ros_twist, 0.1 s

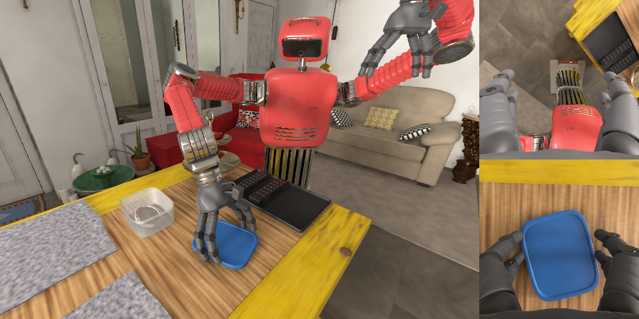R 704 -303 24, 28 31 -91, 75 -67 0, 105, tips 19 -61 147, 18 60 147, -18 66 146, -18 -65 145. L 479 125 382, 1 0 -100, 0 -100 0, 126, tips 18 74 147, 18 -74 147, -18 -74 147, -18 74 147. Camera 1082 -298 410, -90 3 -43, 3 100 1

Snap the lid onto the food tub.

right_twist: {linear: {x: -0.080, y: -0.056, z: -0.001}, angular: {x: -0.09, y: 0.13, z: 0.06}}
right_gripper: {position: 0.105}
right_thumb: {thumb_x: 0.000, thumb_y: 0.000, thumb_z: 0.000}
right_index: {index_x: 0.000, index_y: 0.000, index_z: 0.000}
right_middle: {middle_x: 0.000, middle_y: -0.010, middle_z: 0.003}
right_ring: {ring_x: 0.000, ring_y: 0.000, ring_z: 0.000}
left_twist: {linear: {x: 0.000, y: 0.000, z: 0.000}, angular: {x: 0.00, y: 0.00, z: 0.00}}
left_gripper: {position: 0.126}
left_thumb: {thumb_x: 0.000, thumb_y: 0.000, thumb_z: 0.000}
left_index: {index_x: 0.000, index_y: 0.000, index_z: 0.000}
left_middle: {middle_x: 0.000, middle_y: 0.000, middle_z: 0.000}
left_ring: {ring_x: 0.000, ring_y: 0.000, ring_z: 0.000}
